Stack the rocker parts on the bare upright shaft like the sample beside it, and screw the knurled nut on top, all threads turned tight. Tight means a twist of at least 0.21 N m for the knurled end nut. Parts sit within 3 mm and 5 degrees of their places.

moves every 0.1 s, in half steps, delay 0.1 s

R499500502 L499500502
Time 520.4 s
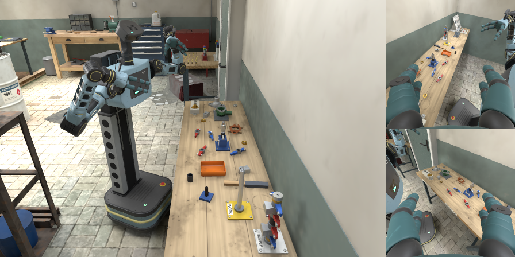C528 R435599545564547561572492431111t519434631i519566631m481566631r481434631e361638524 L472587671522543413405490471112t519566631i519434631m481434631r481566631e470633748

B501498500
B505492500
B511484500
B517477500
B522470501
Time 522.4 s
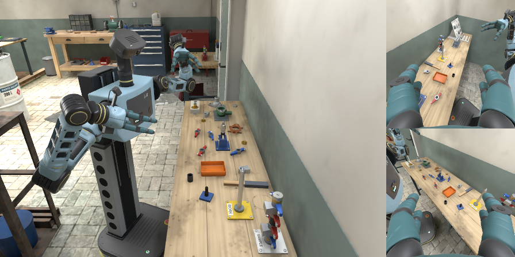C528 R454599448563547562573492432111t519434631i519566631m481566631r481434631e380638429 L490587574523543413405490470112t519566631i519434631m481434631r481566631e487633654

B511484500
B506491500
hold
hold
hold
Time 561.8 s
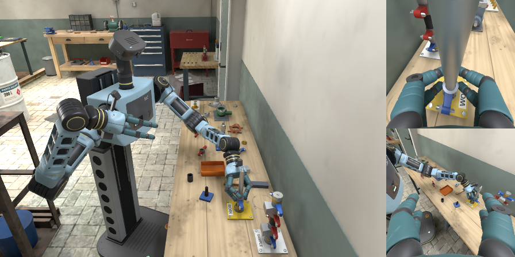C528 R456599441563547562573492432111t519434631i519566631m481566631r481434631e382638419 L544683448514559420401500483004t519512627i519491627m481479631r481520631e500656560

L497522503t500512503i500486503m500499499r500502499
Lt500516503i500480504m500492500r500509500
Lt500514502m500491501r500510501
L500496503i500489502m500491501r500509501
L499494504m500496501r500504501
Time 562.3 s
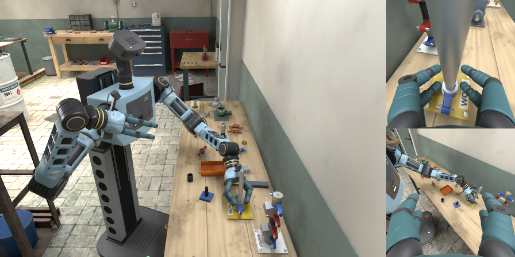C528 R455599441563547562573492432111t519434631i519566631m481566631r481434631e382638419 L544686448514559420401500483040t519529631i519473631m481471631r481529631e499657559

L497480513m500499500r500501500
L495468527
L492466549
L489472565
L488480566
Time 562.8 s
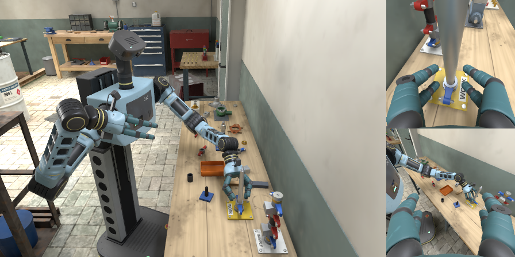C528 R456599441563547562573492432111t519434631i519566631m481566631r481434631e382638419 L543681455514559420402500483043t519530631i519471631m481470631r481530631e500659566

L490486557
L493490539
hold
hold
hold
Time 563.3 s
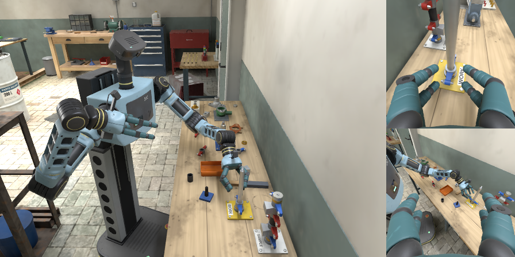C528 R456599441563547562573492432111t519434631i519566631m481566631r481434631e382638419 L542680462514559420401500483043t519530631i519471631m481470631r481530631e501662573

hold
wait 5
L511492539500488500500t500503500i500497500m500497500r500503500
L523488578500476500500
L535482615500464500500
L541478636501458498500r500501500e490522600
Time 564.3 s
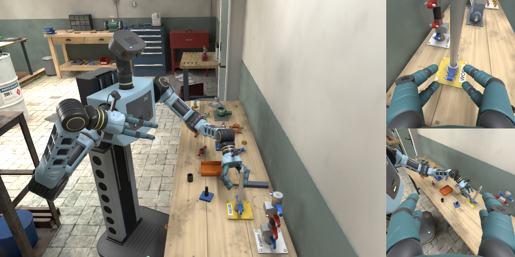C528 R456599441563547562573492432111t519434631i519566631m481566631r481434631e382638419 L544679469520559422403500475047t519532631i519469631m481468631r481532631e500665581

L548476647501452498500e488516603
L547476651503450500500
L547474651503450500500
L545474653504450501500
L543472653506448502500
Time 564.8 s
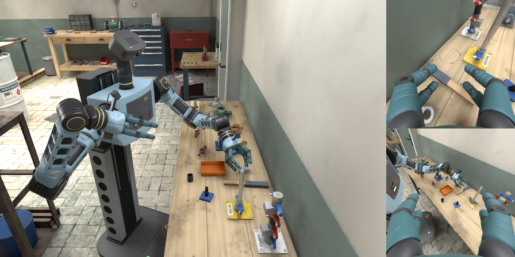C528 R456599441563547562573492432111t519434631i519566631m481566631r481434631e382638419 L554674500545560434417501444048t519533631i519468631m481468631r481532631e496668602

L541472654506446502500e480490575
L537472656506446505500e483484572
L534474656506446505500e482482569
L530474658506446505500e479482564
L525476658506444505500e479480561
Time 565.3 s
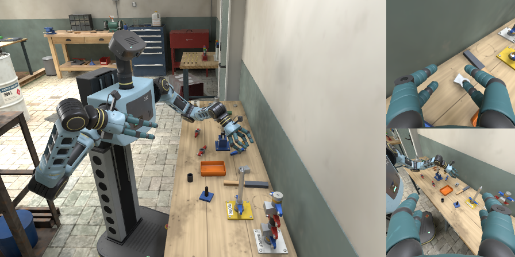C528 R456599441563547562573492432111t519434631i519566631m481566631r481434631e382638419 L562668532564563456443501418048t519533631i519468631m481468631r481532631e491665618

L519478659505444507500e476478559
L513480659505442507500e474478557
L508482660503442508500
L499482660503442508500
L494486661502442507500
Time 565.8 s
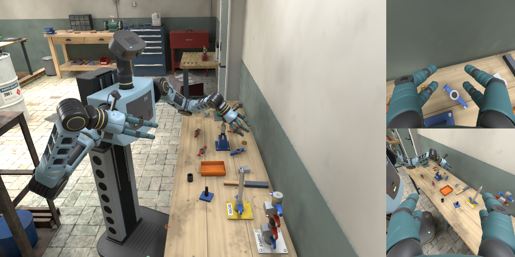C528 R456599441563547562573492432111t519434631i519566631m481566631r481434631e382638419 L566665562572567482475501403048t519533631i519468631m481468631r481532631e486662628

L486488660502442507500
L478494660500440506500e449496535
L471496660500440506500e445500530
L464500659502440504500e441506523
L456504658500440503500e437514515
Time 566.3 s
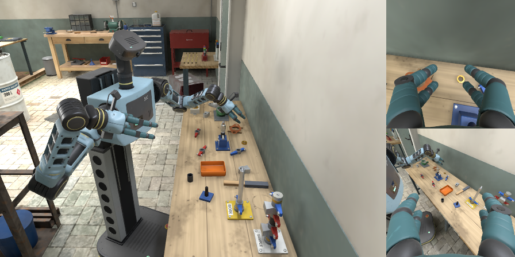C528 R456599441563547562573492432111t519434631i519566631m481566631r481434631e382638419 L562663599569571514520500402048t519533631i519468631m481467631r481532631e473661637

L451510655500442503500e433518508
L443514652500442500500e429520502
L436516651501442498500e426520497
L430520648501444498500e426520494
L424524643504444498500e424518490
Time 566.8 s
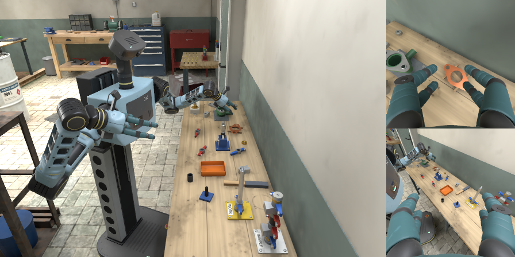C528 R456599441563547562573492432111t519434631i519566631m481566631r481434631e382638419 L551665630558571539556499417048t519533631i519468631m481467631r481532631e458665637

L421528641505446497500e422516486
L417532637507446495500e423514482
L411536634508448497500e423512479
L407540629508450497500e426510476
L407540623508452497500e432506475
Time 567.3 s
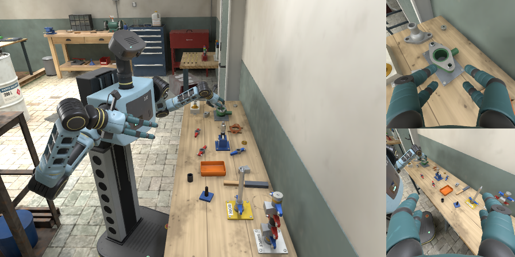C528 R456599441563547562573492432111t519434631i519566631m481566631r481434631e382638419 L534671659542568560582499443048t519533631i519468631m481467631r481532631e442668633

L418536604508460497500e445504479
L434530580508468499500
L458522548506480500500
L479512524
hold
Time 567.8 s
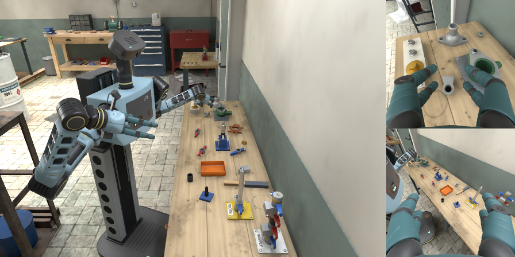C528 R455599442563547562573492432111t519434631i519566631m481566631r481434631e382638419 L520677677527565571593500464048t519533631i519468631m481467631r481532631e434669630

hold
hold
L499500502
hold
hold
L500500500
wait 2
L502522504500502500500
L503544508
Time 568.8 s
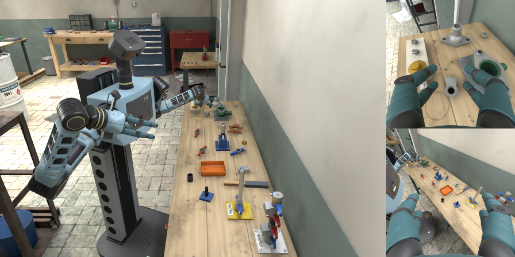C528 R456599441563547562573492432111t519434631i519566631m481566631r481434631e382638419 L520678678527564572594500465048t519533631i519468631m481467631r481532631e434669629

L505562512500504500500e485504490
L505566512e485502490
L503560508
L502548504500502500500t500494500i500506500m500506500r500494500
L499532502t500488500i500512500m500512500r500488500
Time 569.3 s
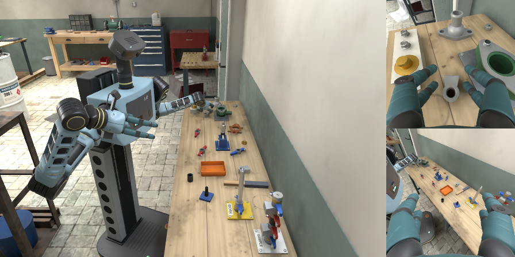C528 R455599442563547562573492432111t519434631i519566631m481566631r481434631e382638419 L521690680528564571593500463048t519533631i519468631m481468631r481532631e432670627

L499518502t500488500i500512500m500512500r500488500
Lt500488500i500512500m500512500r500488500
L499506502t500498499i500503499m500504499r500497499
Lt500496499i500507498m500507498r500493498
L500502500t500494497i500511495m500513495r500488495
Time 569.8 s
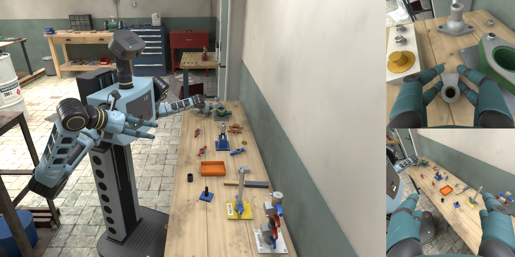C528 R455599441563547562573492432111t519434631i519566631m481566631r481434631e382638419 L521693680528564571593500463022t519519631i519481631m481480631r481521631e432671626

Lt500492497i500513495m500515494r500485494
hold
Lr500486495
Li500502500
hold
hold
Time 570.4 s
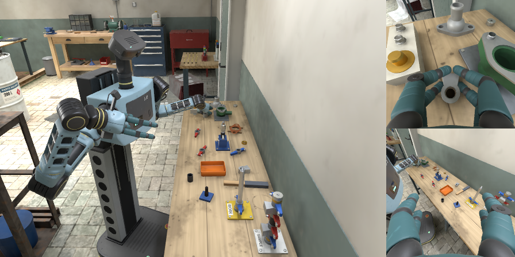C528 R456599442563547562573492432111t519434631i519566631m481566631r481434631e382638419 L521693680528564571593500463001t519511628i519494626m481481630r481519630e432671626

hold
L500496500
L501472498500502500500
L507444492500506500500e506490518
L518414476498516499500e511484528
L535396456497528500500e517480536
L552396434496542499500e524480537
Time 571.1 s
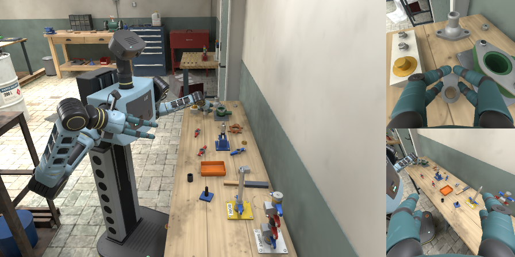C528 R456599442563547562573492432111t519434631i519566631m481566631r481434631e382638419 L523683677532565569591500458001t519511628i519494626m481481630r481519630e433669630

L565410416494554500500e528480535
L571432403496562502500e528482529
L572450395496566502500e527484526
L570466391496568502500e527486523
L568476390496568502500e529486522
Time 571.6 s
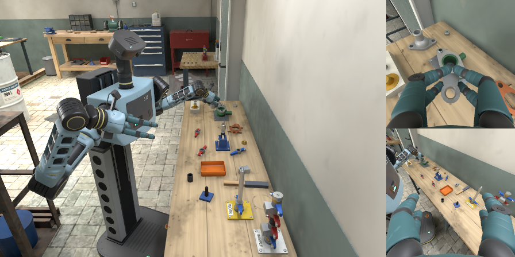C528 R456599442563547562573492432111t519434631i519566631m481566631r481434631e382638419 L537668658555567550567499426001t519511628i519494626m481481630r481519630e439665636

L565486387496568502500e531486522
L564492386496568502500e534484522
L560498385499568502500e537484521
L556502382499568502500e541482520
L552508381499568502500e545482518
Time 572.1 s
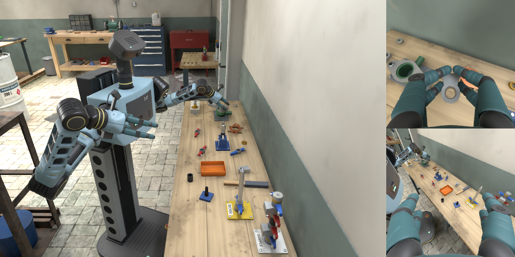C528 R456599442563547562573492432111t519434631i519566631m481566631r481434631e382638419 L551666634570569518525499403001t519511628i519494626m481481630r481519630e447661641

L551510380499568502500e550480519
L546514379499568502500e554476517
L545516378499568502500e559474517
L540520376498568499500e565470514
L539522375498566499500
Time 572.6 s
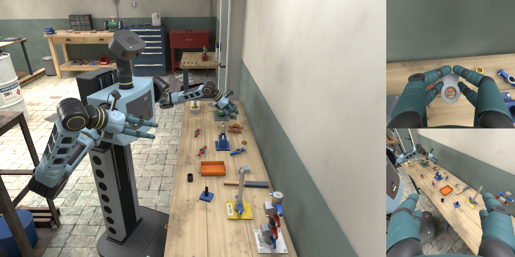C528 R456599442563547562573492432111t519434631i519566631m481566631r481434631e382638419 L561668611570570487482500402001t519511628i519494626m481481630r481519630e456657644

L533524373498566499500
L529526372498568499500
L524528371497568497500
L522530371497568497500
L517534372497566497500
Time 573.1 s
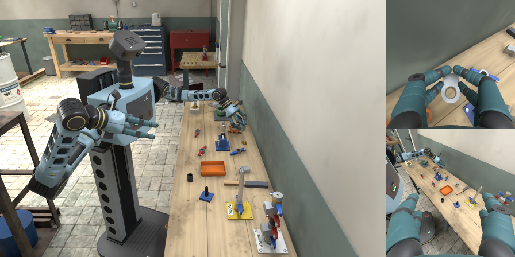C528 R456599441563547561572492432111t519434631i519566631m481566631r481434631e382638419 L569674580554570453435500424001t519511628i519494626m481481630r481519630e476648645

L513536371497566497500
L509538367495566496500
L503542362494566495500
L494546360493566496500
L487550365493562496500
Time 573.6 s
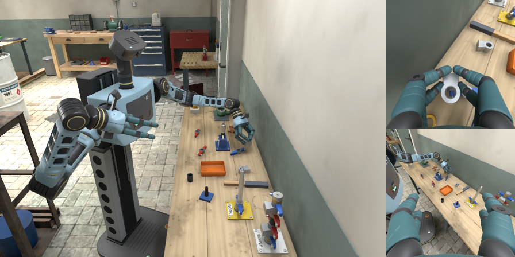C528 R456599442563547561573492432111t519434631i519566631m481566631r481434631e382638419 L571683553528568432408500462001t519511628i519494626m481481630r481519630e492656628

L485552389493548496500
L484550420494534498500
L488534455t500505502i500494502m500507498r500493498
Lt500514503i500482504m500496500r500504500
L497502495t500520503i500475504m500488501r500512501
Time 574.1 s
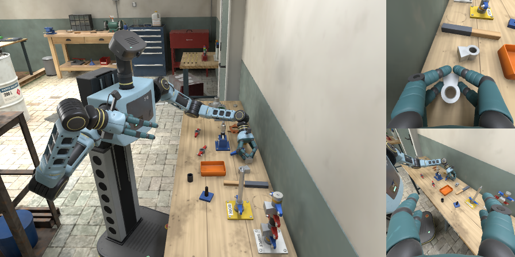C528 R456599441563547562573492432111t519434631i519566631m481566631r481434631e382638419 L568693534508565424401500489005t519513628i519492627m481481630r481520630e498661615

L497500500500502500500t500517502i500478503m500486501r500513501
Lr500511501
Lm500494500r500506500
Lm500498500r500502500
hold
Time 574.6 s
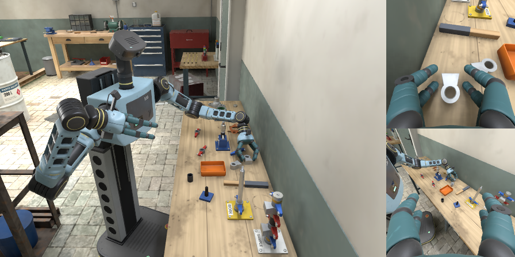C528 R456599441563547562573492432111t519434631i519566631m481566631r481434631e382638419 L568693533507565424400500490048t519532631i519468631m481467631r481533631e498661614

L499498502
L499486502500496500500t500508500i500492500m500492500r500508500
L500464503500490500500
L500446506500476500500
L502442507500460500500i500496500
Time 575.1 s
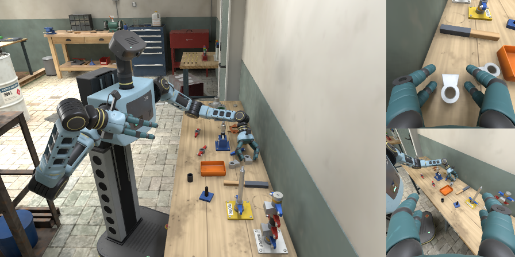C528 R456599441563547562573492432111t519434631i519566631m481566631r481434631e382638419 L568690533510565424401500487061t519539631i519462631m481462631r481538631e498660616

L501448508500446500500
L501460508500436500500
L499470507500434500500
L499478504500432500500
L497482503498432499500
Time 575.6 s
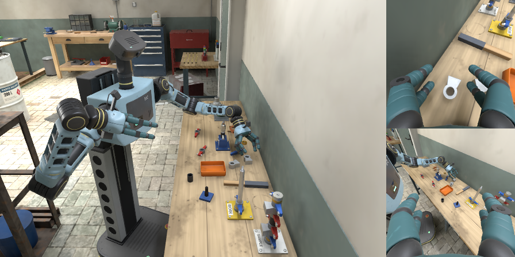C528 R456599441563547562573492432111t519434631i519566631m481566631r481434631e382638419 L569682535535566434412500453064t519540631i519460631m481460631r481540631e494659623

L497486503498432499500
L497488503498430496500
L495490503498430496500
L493492502498430496500
L492492501497430495500
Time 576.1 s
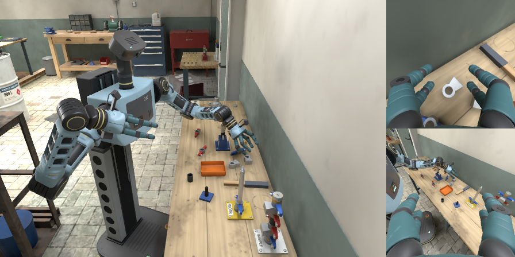C528 R456599441563547562573492432111t519434631i519566631m481566631r481434631e382638419 L569679536565565461448500414065t519540631i519460631m481459631r481540631e490667615

L489494498498430493500
L484496497499430492500
L483498496499434492500
L484500497499442492500
L487500497501456493500e501508443
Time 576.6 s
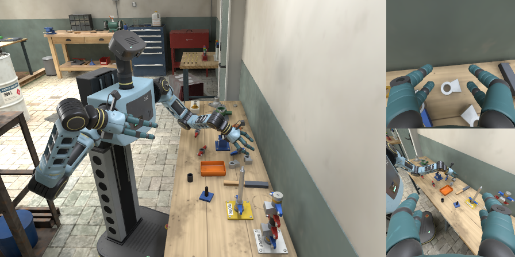C528 R456599441563547562573492432111t519434631i519566631m481566631r481434631e382638419 L567678536579561496495500400065t519540631i519460631m481459631r481540631e488674598

hold
L494500500
L497500503500496500500
hold
hold
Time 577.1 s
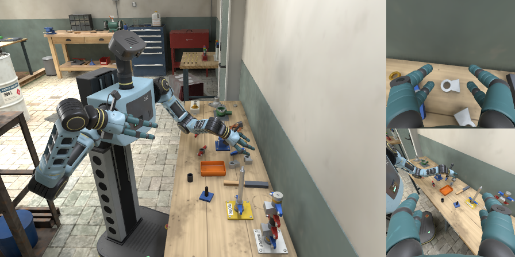C528 R456599441563547562573492432111t519434631i519566631m481566631r481434631e382638419 L566678536581559508510500400065t519540631i519460631m481459631r481540631e489674594

hold
L506518502
L512538505
L516556506
L515562507
L510558506
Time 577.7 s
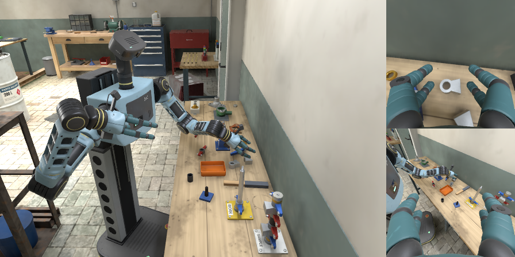C528 R456599441563547562573492432111t519434631i519566631m481566631r481434631e382638419 L568684536580559508510500401065t519540631i519460631m481459631r481540631e487675595

L505548504t500494500i500506500m500506500r500494500
L500532503t500488500i500512500m500512500r500488500e496500505
L499518502t500488500i500512500e500500503
L499510502t500496500i500504500m500504500r500496500e502498501
Lt500499499i500504499m500505499r500495499
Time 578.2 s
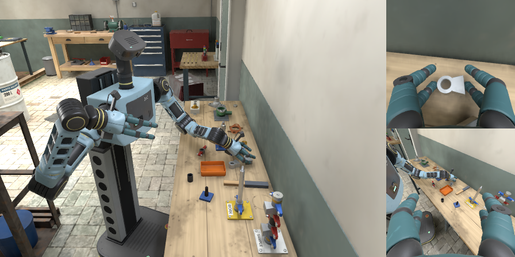C528 R455599441563547562573492432111t519434631i519566631m481566631r481434631e382638419 L569692536581559508510500401044t519530631i519469631m481467631r481533631e486676596

L500504503t500496499i500508498m500511498r500489498
Lt500492498i500514497m500517496r500483496
hold
hold
hold
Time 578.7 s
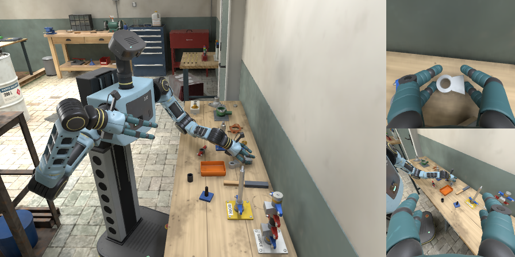C528 R455599441563547562573492432111t519434631i519566631m481566631r481434631e382638419 L569693536581559508510500400026t519523629i519481629m481468631r481532631e486676596

Li500501500
L497484497500502500500
L492458491498510499500
L485434471500524497500
L473422448498542496500e518488513
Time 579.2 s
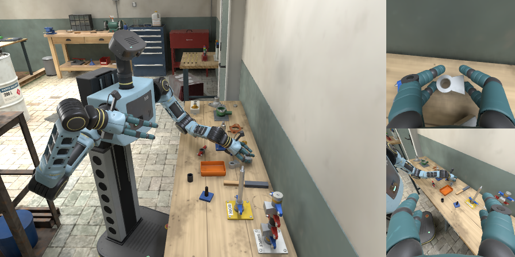C528 R456599441563547562573492432111t519434631i519566631m481566631r481434631e382638419 L568688534581559504505500400024t519522629i519483628m481468631r481532631e486675596

L465420427500554494500e521486515
L460424415497562495500e524484512
L458428408498566496500e527482505
L457428402497568497500e532478496
L458426398498568499500e540474484
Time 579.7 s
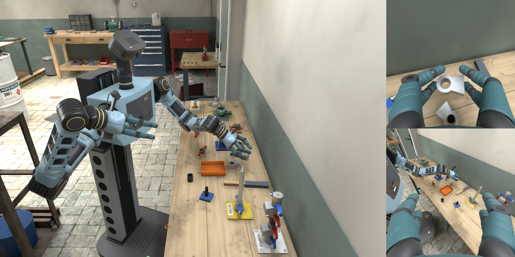C528 R456599441563547562573492432111t519434631i519566631m481566631r481434631e382638419 L561674518578556473468500405024t519522629i519483628m481468631r481532631e490673598

L458424395497568500500e545468473
L459422391499568502500e548462462
L459422388499568502500e550456451
L462420385499568502500
L464420382499568502500
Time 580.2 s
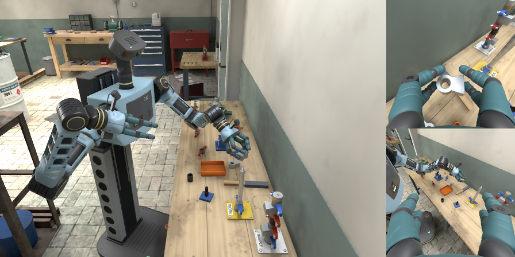C528 R456599441563547562573492432111t519434631i519566631m481566631r481434631e382638419 L553659495557557440428500431024t519522629i519483628m481468631r481532631e499666592

L466420381499568502500
L465422378502568501500
L468424375502568501500
L469426373503566500500
L470434382500562500500
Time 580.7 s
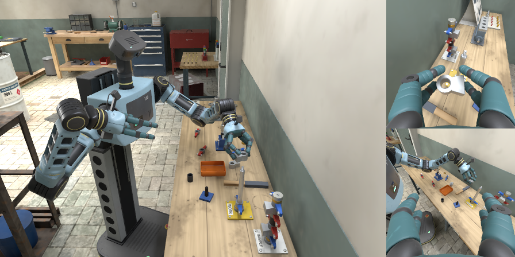C528 R456599441563547562572492432111t519434631i519566631m481566631r481434631e382638419 L545642465518559421403499477024t519522629i519483628m481468631r481532631e509649569

L474446398498552499500
L480460428498538499500
L489476461
hold
hold
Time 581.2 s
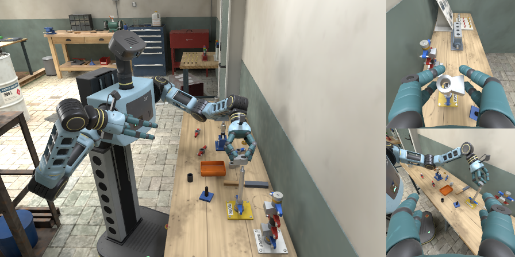C528 R456599441563547562573492432111t519434631i519566631m481566631r481434631e382638419 L542635451498559419400500503024t519522629i519483628m481468631r481532631e509636555

hold
hold
hold
L497518495500496500500
L498534490500492500500
L497544492500492500500
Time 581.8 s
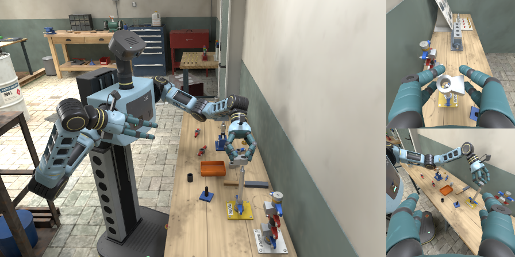C528 R456599441563547562573492432111t519434631i519566631m481566631r481434631e382638419 L542636450499559419400500502024t519522629i519483628m481468631r481532631e508637555

L497542497
L497546500
L497552503
L497572503
L500590503
